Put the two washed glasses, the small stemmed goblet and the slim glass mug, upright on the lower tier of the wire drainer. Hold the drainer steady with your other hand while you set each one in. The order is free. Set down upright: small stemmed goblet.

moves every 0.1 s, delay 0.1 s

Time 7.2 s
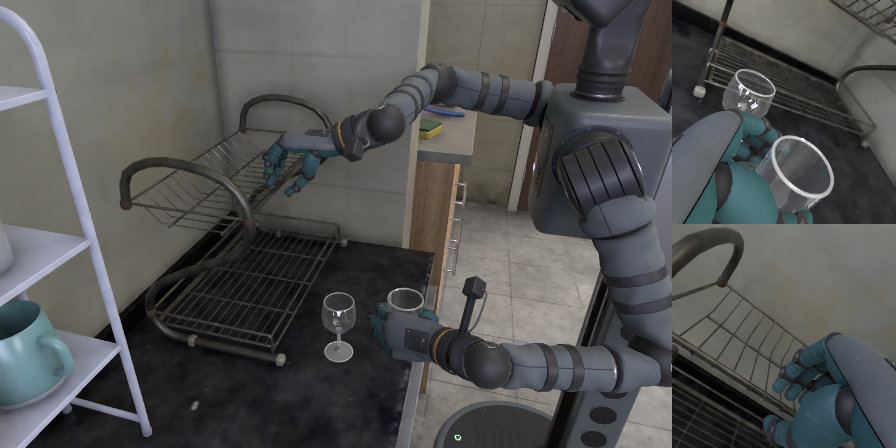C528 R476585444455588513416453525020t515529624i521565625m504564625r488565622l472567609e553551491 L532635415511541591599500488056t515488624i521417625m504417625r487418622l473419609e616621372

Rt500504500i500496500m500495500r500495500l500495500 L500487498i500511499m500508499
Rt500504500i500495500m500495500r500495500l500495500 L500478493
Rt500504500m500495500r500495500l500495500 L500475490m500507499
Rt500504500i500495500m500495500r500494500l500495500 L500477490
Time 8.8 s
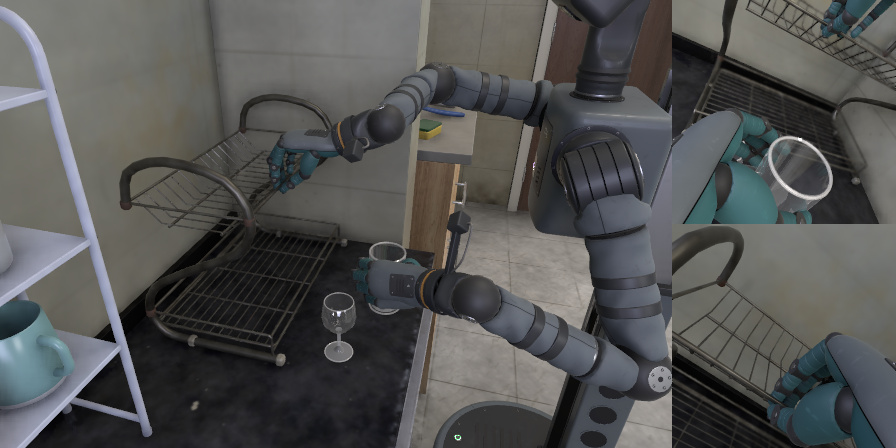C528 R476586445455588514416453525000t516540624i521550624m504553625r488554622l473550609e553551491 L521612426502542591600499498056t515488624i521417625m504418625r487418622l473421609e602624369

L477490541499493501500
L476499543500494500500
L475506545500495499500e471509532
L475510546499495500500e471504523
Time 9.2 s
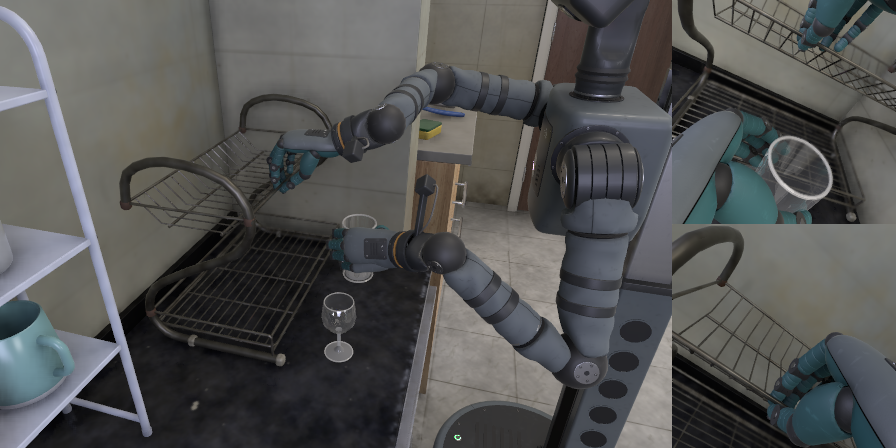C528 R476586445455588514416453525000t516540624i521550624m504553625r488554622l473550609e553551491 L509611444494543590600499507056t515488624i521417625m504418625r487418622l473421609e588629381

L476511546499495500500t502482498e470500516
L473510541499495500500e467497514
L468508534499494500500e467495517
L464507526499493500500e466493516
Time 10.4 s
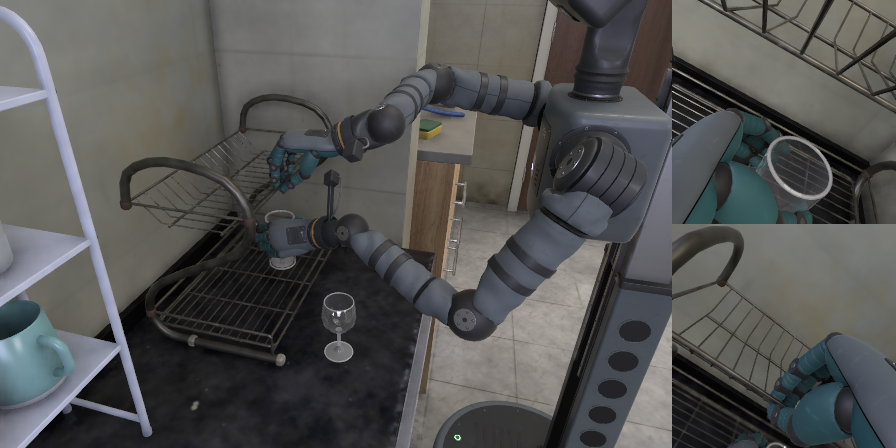C528 R476586445455588514416453525000t516540624i521550624m504553625r488554622l473550609e553551491 L471626473476546586596500527056t515488625i521417625m504418625r487418622l473421609e556620395

L501506500e497498498
L501504500e497498498
Le497498500
hold
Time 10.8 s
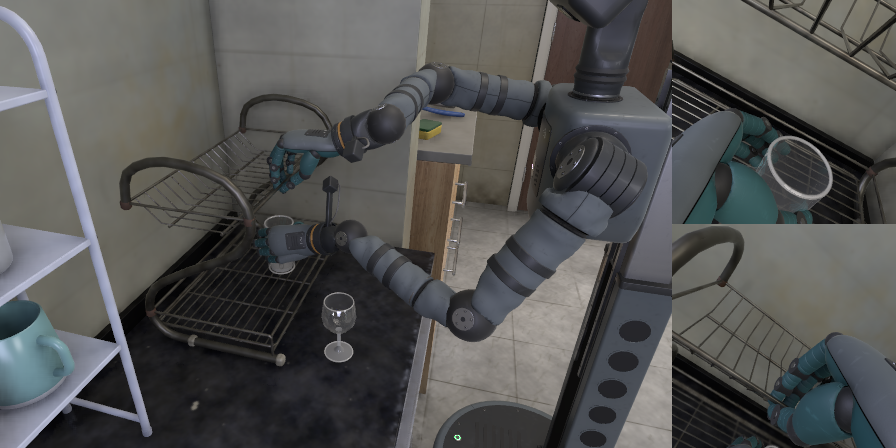C528 R476586444455588514416453525000t516540624i521550624m504553625r487554622l473550609e553551491 L471628473476545586596500527056t516488625i521417625m504418625r487418622l473421609e555620394

hold
hold
hold
L502500499
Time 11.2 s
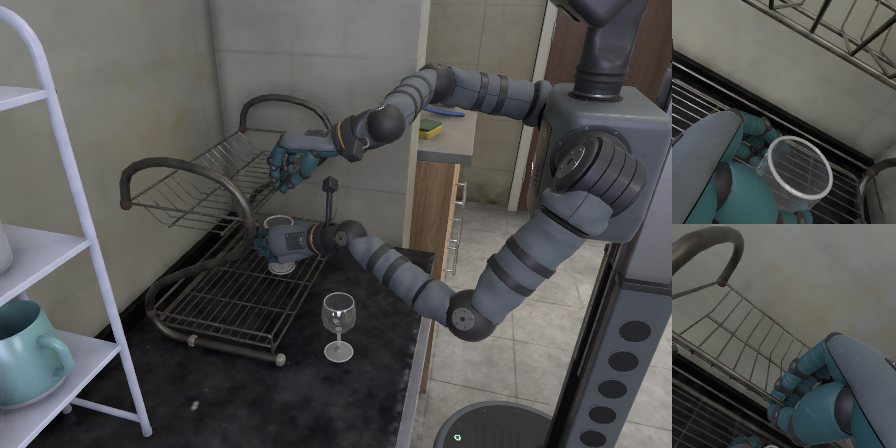C528 R476586444455588514416453525000t516540624i521550624m504553625r487554622l473550609e553551491 L471628473476546586596500527056t516488625i521417625m504418625r487418622l473421609e555620394

hold
L501500499
hold
hold
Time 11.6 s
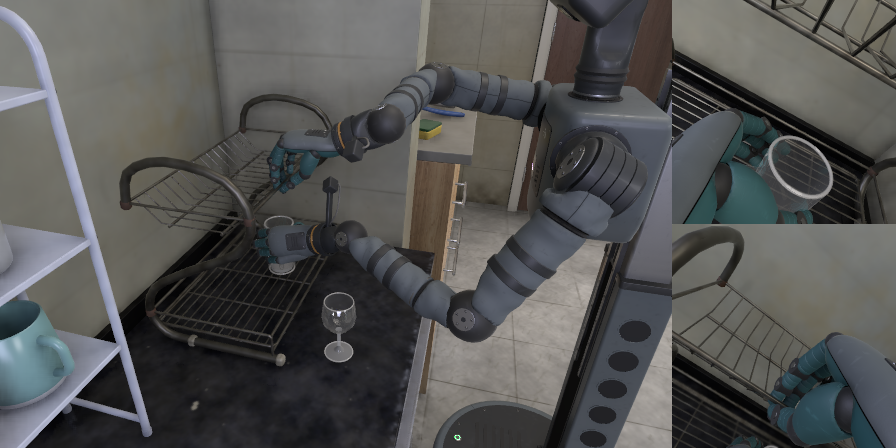C528 R476586445455588514416453525000t516540624i521550624m504553625r487554622l473550609e553551491 L471628473476546586596500527056t516488625i521417625m504418625r487419622l473421609e555620394

Lt500486499i499507500m501505499
Lt500495500i500502500m500502500r500501500
Lt500501500i500499500m500499500r500499500l500499500
Lt500501500i500499500m500498500r500498500l500498500
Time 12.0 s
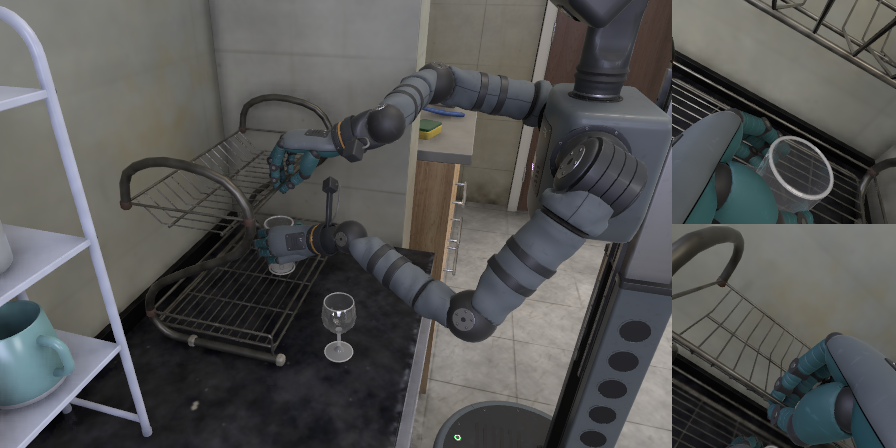C528 R476586445455588514416453525000t516540624i521550624m504553625r487554622l473550609e553551491 L471628473476546586596500527058t516490625i521417625m504417625r487418622l473421609e555620394

Lt500501500i500498500m500498500r500497500l500497500
Lt500502500i500497500m500497500r500497500l500497500
Lt500506500i500495500m500495500r500494500l500493500
Lt499507500i500494500m500494500r500493500l500489499
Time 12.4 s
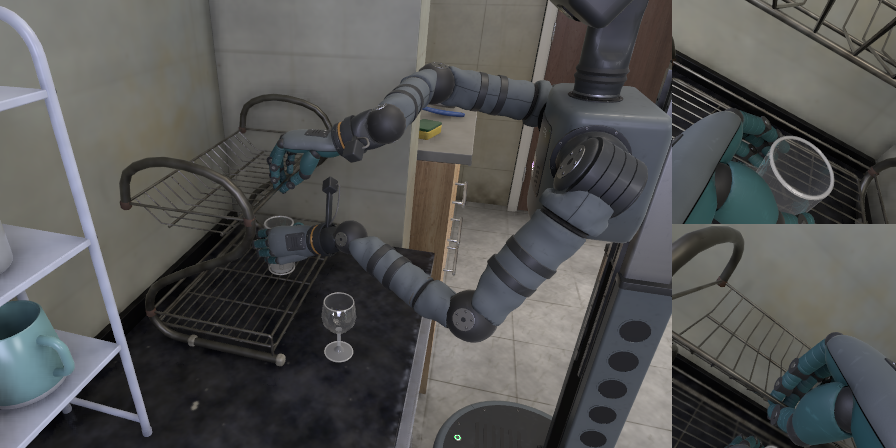C528 R476586445455588514416453525000t516540624i521550624m504553625r487554622l473550609e553551491 L471628473476546586596499527065t516493625i521413625m504413625r487414622l472416609e555620394

Lt499505500i500496500
Lt499502500
L502499499t500503500i500497500m500496500r500496500l500497499
L503497495t500508500i500491500m500491500r500491500l500493497
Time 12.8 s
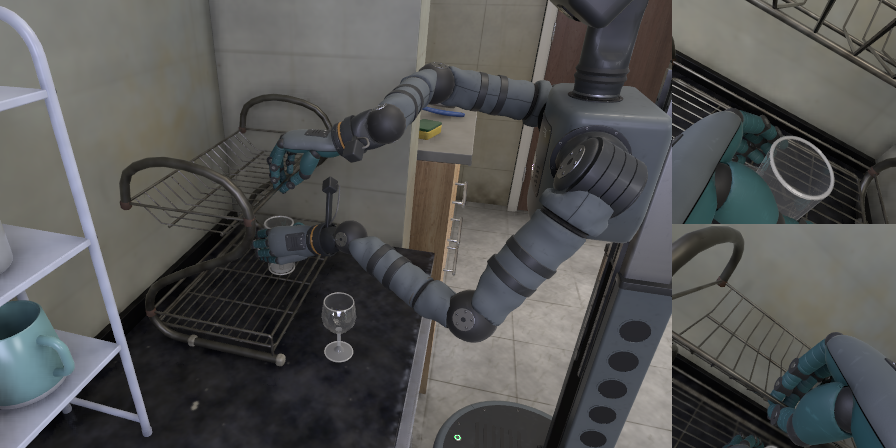C528 R476586445455588514416453525000t516540624i521550624m504553625r487554622l473550609e553551491 L471628473476546586596499527075t515499625i521409625m504408625r487408622l472407608e555620393

L504494490t500510500i500492501m500489500r500490500l500492496
Rt499514494r501495498 L507489482r500492500l500494497
L510485474i500497500l500496498
L514485467500499502500
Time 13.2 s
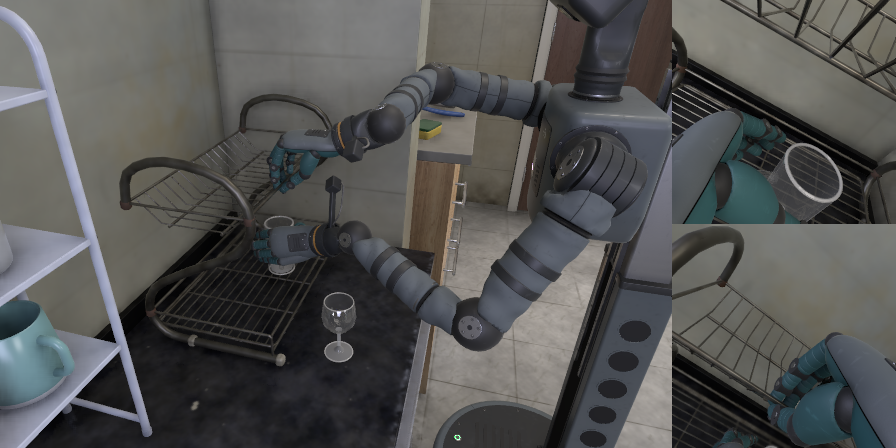C528 R476586445455588514416453525000t515540624i521550624m504553625r488554622l473550609e553551491 L473624465476546586596499528095t515508624i521399626m504398626r487397622l473400605e557620386

L519487464501498504500
L524490461501498506500t500501500
L528492458501497508500e533500462
L531493457501497509500
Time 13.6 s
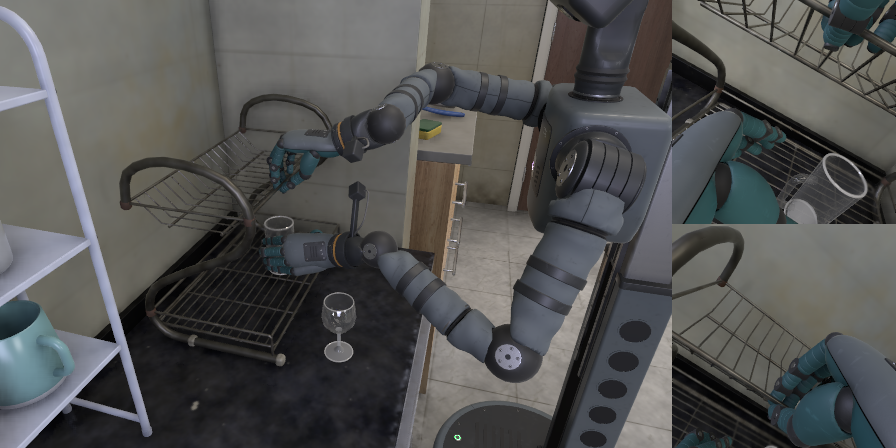C528 R476586445455588514416453525000t515540623i521550624m504553625r488554622l473550609e553551491 L483619447468543585595508532095t515509624i521399626m504398625r487397622l472398604e569621370

L532493457502497508500
L530495455502497505500
L528498454503497502500
L527501454504498498500
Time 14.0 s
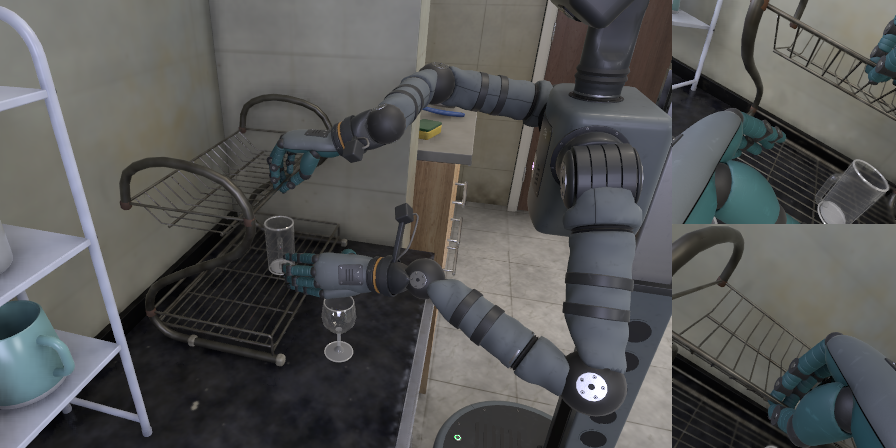C528 R476586444455588514416453525000t515540623i521550624m504553625r488554622l473550609e553551491 L495617426461537584592514537095t515509624i521399626m504398625r487397622l472398604e589616355

L526502453504499495500
L524503454505499494500
L522503458505499494500
L516501469504499496500
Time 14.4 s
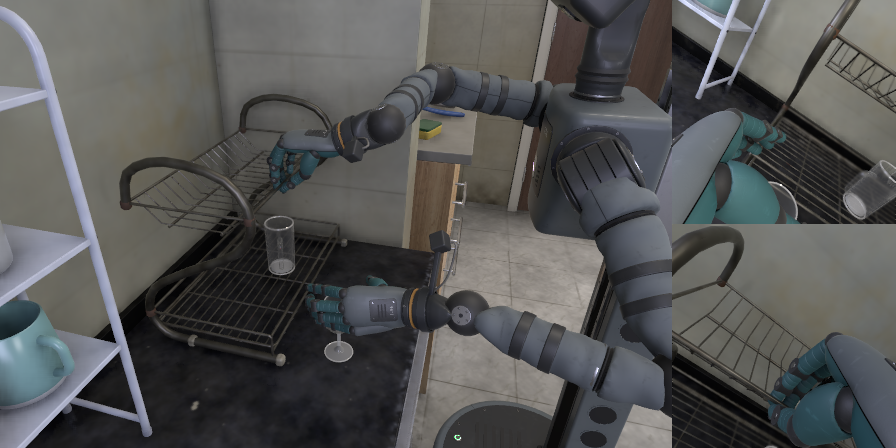C528 R476586444455588514416453525000t515540623i521550624m504553625r488554622l473550609e553551491 L506618406463535586592503539095t515509624i521399626m504398625r487397622l472398604e604599341

L510501480502499497500
L506501490
L503500497
L501499500501500500500
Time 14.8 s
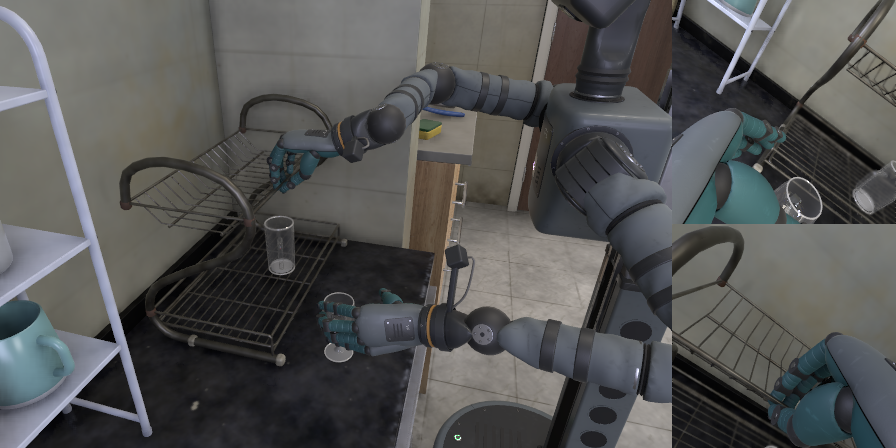C528 R476586444455588514416453525000t515540623i521550624m504553625r488554622l473550609e553551491 L508619401463535586592500539095t515509624i521399626m504398625r487397622l472398604e607593338

hold
hold
L499507504
L496515510t500497501i500499500m500502500r500502500l500502501
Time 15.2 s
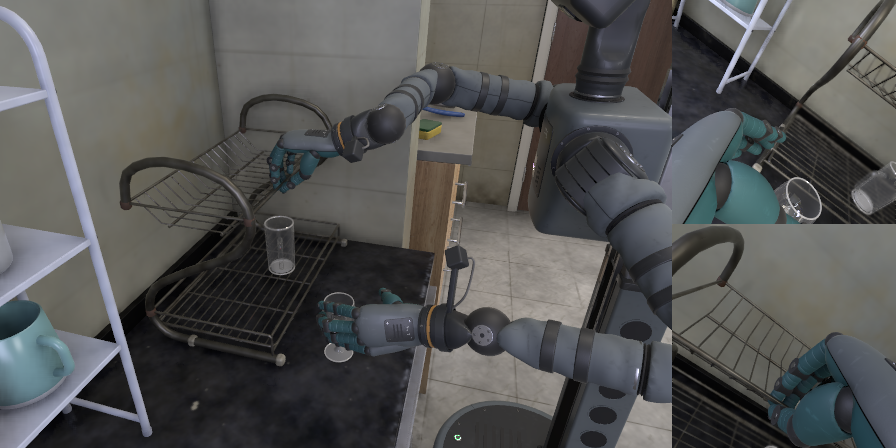C528 R476586444455588514416453525000t515540623i521550624m504553625r488554622l473550609e553551491 L508620402463534586592500539095t515509624i521399626m504398625r487397622l472398604e606595339

L494523516t500495501i500505500m500504500r500504500l500504502
L493528520t500495500i500506500m500504500
L493527519i500502499m500505500r500504500
L494523516t500498499i500501499m500505500r500504500
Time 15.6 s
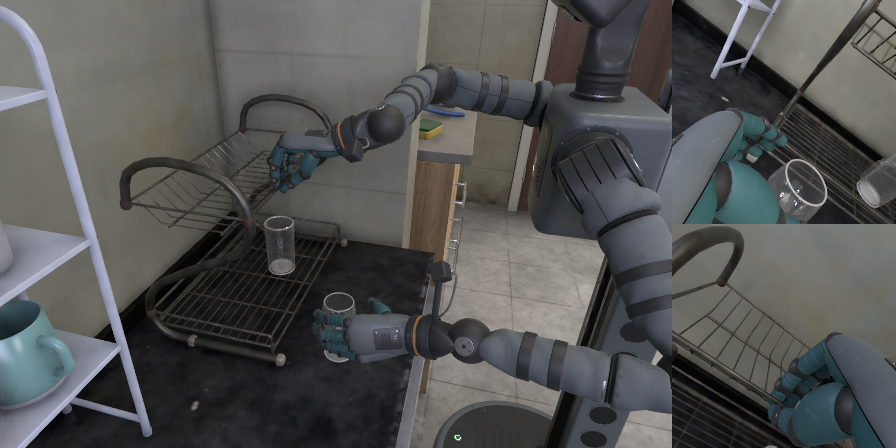C528 R476586445455588514416453525000t515540623i521550624m504553625r488554622l473550609e553551491 L504631409463534587592500539084t515503625i521405626m504402625r487401622l472402605e603607346

L496516511t500499500i500500499m500501500r500504500l500502501
L498509507t500492501i500505501m500502500
Lt500499500i500501500m500501500l500502501
L501500502
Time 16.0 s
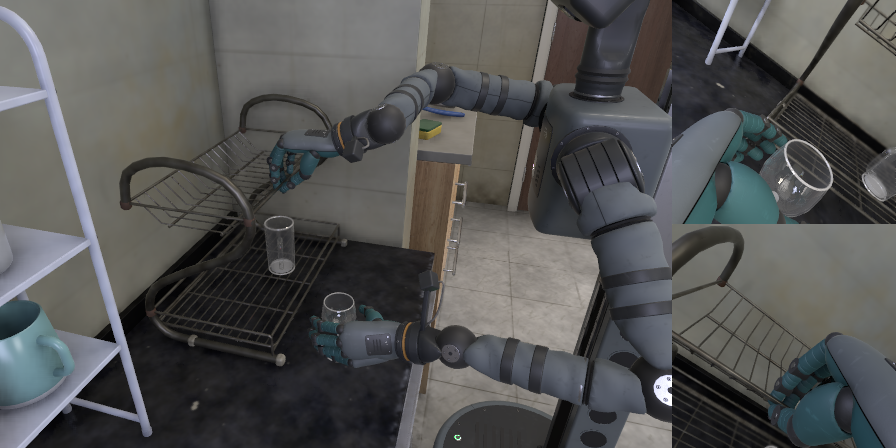C528 R476586444455588514416453525000t515540623i521550624m504553625r488554622l473550609e553551491 L503636413463534587592500539077t515498625i521407626m504405625r487405622l472404606e601611350

Lt500501500i500501500m500502500r500502500
Lt500493500i500507500m500508500r500507500l500505502
Lt500489500i500512500m500512500r500511500l500510502
Lt500490500i500511500m500512500r500511500l500511502
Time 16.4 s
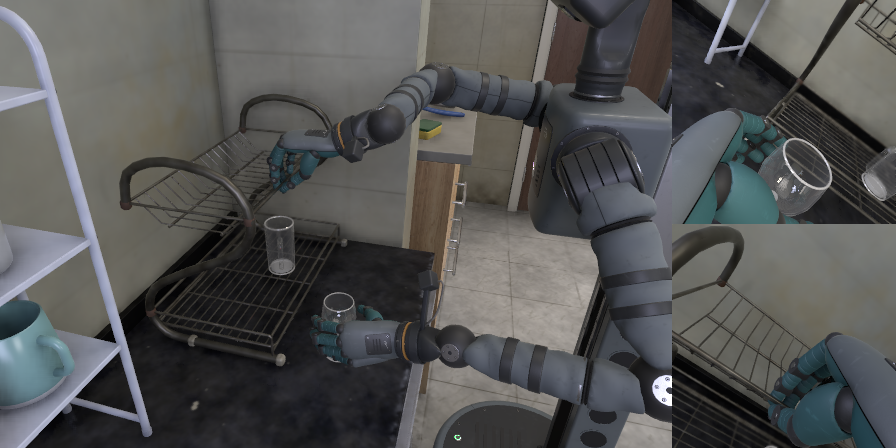C528 R476586444455588514416453525000t515540623i521550624m504553625r488554622l473550609e553551491 L503636413463534586592500539065t515494625i521414626m504413626r487412622l472410609e601611350

Lt500490500i500505500m500505500r500510500
Lt500502500i500499500m500505500r500505500l500505500
Lt500498500i500502500m500501500r500505500l500505500
Lt500492499i500506499m500503499
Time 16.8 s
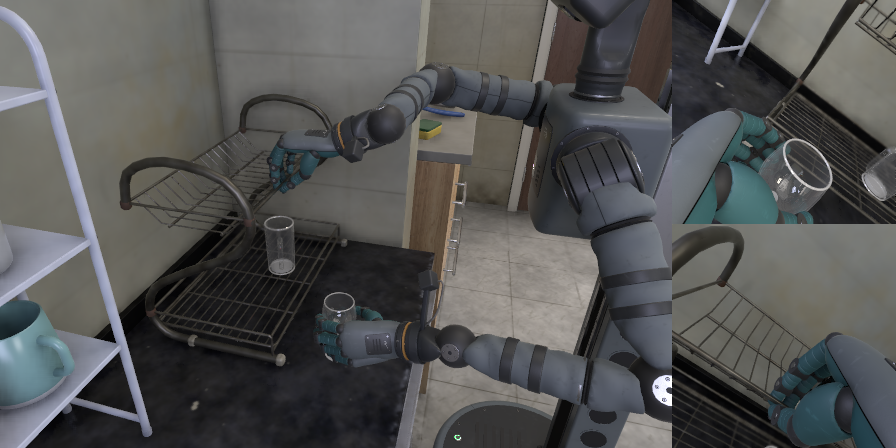C528 R476586444455588514416453525000t515540623i521550624m504553625r488554622l473550609e553551491 L503636413463534586592500539058t515491625i521417626m504419626r487421622l472419609e601611350

Lt501483498i500509499m500504499
hold
Lt501482498i499511499m500507499r500502500l500503500
L501496500i499512499m500508499r500503500l500504500
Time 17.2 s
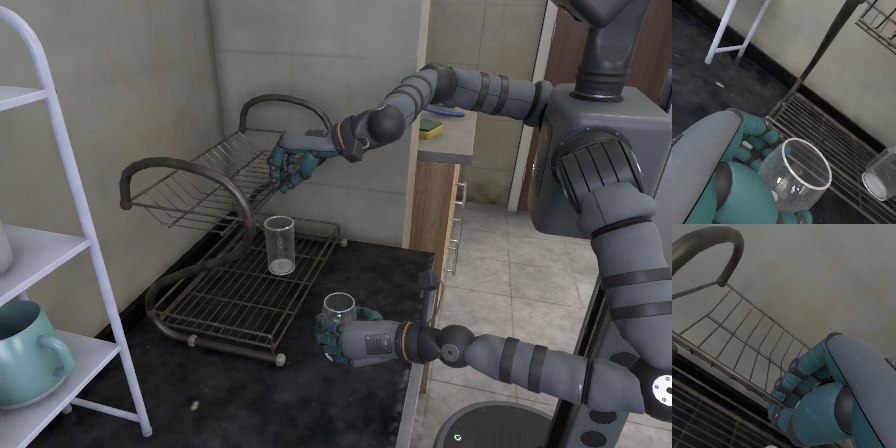C528 R476586444455588514416453525000t515540623i521550624m504553625r488554622l473550609e553551491 L503636413463534586592500539055t516488624i521419625m504419625r487424622l472422609e601611350

Rt500513495m500498499r500495497 L502491499
L504482495
L505476491
L505476491
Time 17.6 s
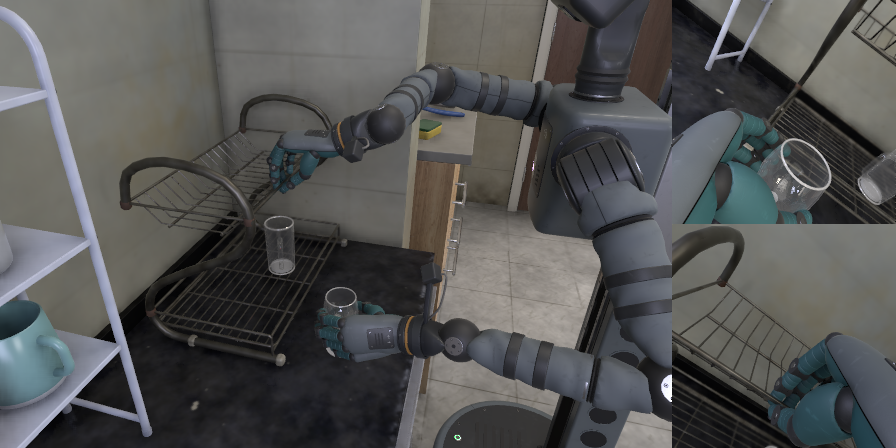C528 R476586444455588514416453525000t515540623i521550624m504553625r487554621l473550609e553551491 L504630411463534586592500539054t515488624i521419625m504419626r488426622l472425609e602607347

L505480492
L504488495
hold
hold
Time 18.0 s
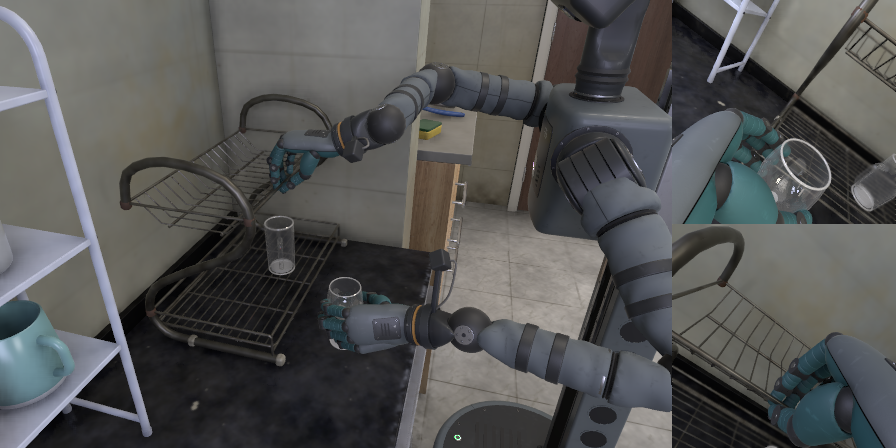C528 R476586444455588514416453525000t515540623i521550624m504553625r487554621l473550609e553551491 L505624408463534586592500539054t515488624i521419625m504419626r488426622l472425609e603603344

hold
hold
L495496505500499501500e491503501
L488492510e484510505
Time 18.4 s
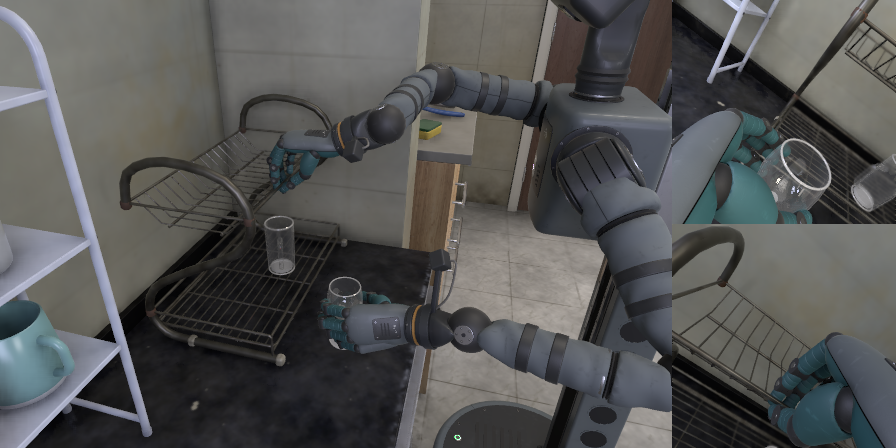C528 R476586444455588514416453525000t515540623i521550624m504553625r487554621l473550609e553551491 L504624409462534586592500540054t515488624i521419625m504420626r488426622l472425609e602604344

L479487518500497500500e474518512
L471484524499496500500e464524519
L466484527499496501500e458524524
L465488527500497500500e457522528
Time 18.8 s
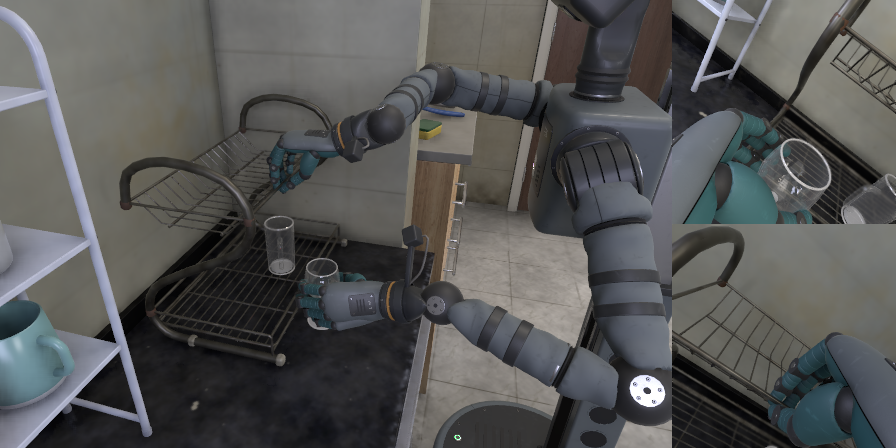C528 R476586444455588514416453525000t515540623i521550624m504553625r487554621l473550609e553551491 L491618419458534584590501544054t515488624i521419625m504419626r487426622l472425609e588613352

L464493527500497500500e459518532
L464498528500497500500e461514534
L465501528500498500500
L467503527500498500500t500483498i500511499
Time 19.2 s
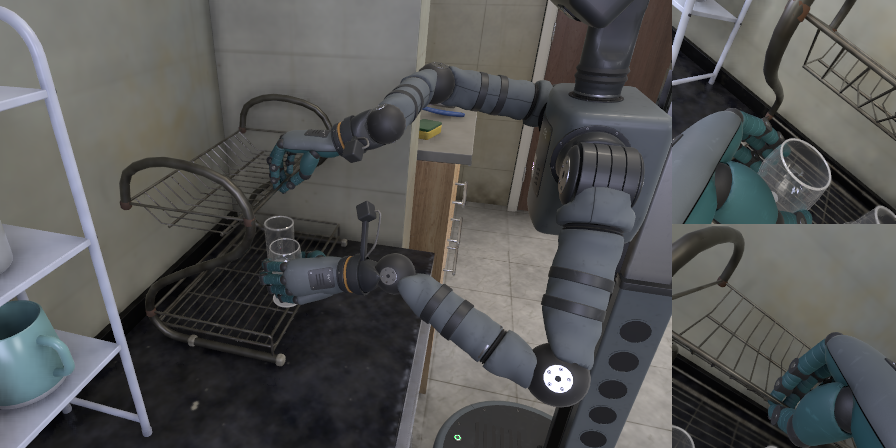C528 R476586444455588514416453525000t515540623i521550624m504553625r487554621l473550609e553551491 L474617431456534583588500547054t515488624i521419625m504419626r487426622l472425609e571620366

L470508524
L476515520
L483519513
L490521508
